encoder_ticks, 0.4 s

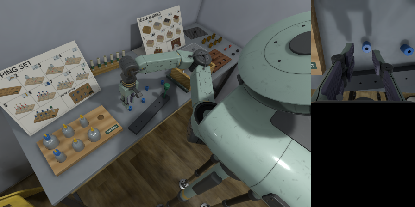R joints 52 99 -78 124 -76 94 -110, 610 76 893, 1 1 -100, 5 -100 -1, 33. Torso joints 618. Base. Camera 164 408 1610, 39 -48 -79, -68 -73 11
2639,3176,1158,3453,1182,3119,797,33,618,0,0,2048

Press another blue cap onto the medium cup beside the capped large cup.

2654,3160,1129,3468,1153,3105,791,33,618,0,0,2048
